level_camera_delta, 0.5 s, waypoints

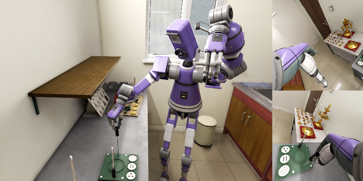R -112 556 782, 2 100 -5, -67 -2 -74, 6, tips 16 30 124, 16 59 125, 7 45 63, -10 43 56. L 272 163 595, 0 100 0, 39 0 92, 96, tips 15 12 123, 21 -106 124, 4 -106 125, -13 -107 122. Base. Camera 783, 0 38 93, 100 0 0

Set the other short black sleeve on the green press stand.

R499604502469520472494t501517495i502485494m500500500r500500500 L500500500 B500500500
